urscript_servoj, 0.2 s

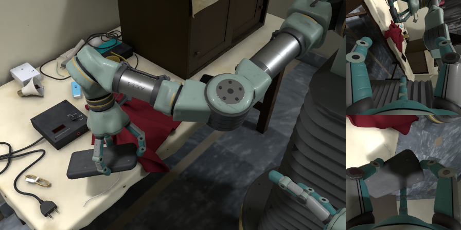R joints 76 -2 75 73 57 143 -18, 536 -423 786, 0 22 -98, 24 95 21, 87, tips 0 -55 147, 41 24 146, -46 26 147. L joints 47 28 -48 102 -88 64 -58, 460 -54 882, -9 -97 -22, 18 -23 96, 142, tips 0 80 147, 69 -40 147, -69 -40 147. Torso joints 240. Camera 841 18 1431, -54 -47 -70, -67 75 1
servoj([1.3311, -0.0411, 1.3169, 1.2704, 0.9966, 2.4874, -0.3110]) # right
rq_move(98) # right
set_thumb([0.000, -0.055, 0.147]) # right
set_index([0.041, 0.024, 0.146]) # right
set_middle([-0.046, 0.026, 0.147]) # right
servoj([0.8127, 0.4916, -0.8315, 1.7745, -1.5321, 1.1155, -1.0098]) # left
rq_move(0) # left
set_thumb([0.000, 0.080, 0.147]) # left
set_index([0.069, -0.040, 0.147]) # left
set_middle([-0.069, -0.040, 0.147]) # left
set_torso([0.240])

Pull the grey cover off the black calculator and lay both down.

servoj([1.5145, -0.1332, 1.5664, 1.3771, 0.7568, 2.4972, -0.3906]) # right
rq_move(125) # right
set_thumb([0.000, -0.017, 0.138]) # right
set_index([0.000, -0.001, 0.129]) # right
set_middle([-0.001, -0.005, 0.127]) # right
servoj([0.6867, 0.4088, -0.7417, 1.6394, -1.3770, 1.1170, -1.2688]) # left
rq_move(36) # left
set_thumb([0.000, 0.068, 0.147]) # left
set_index([0.059, -0.034, 0.147]) # left
set_middle([-0.059, -0.034, 0.147]) # left
set_torso([0.241])
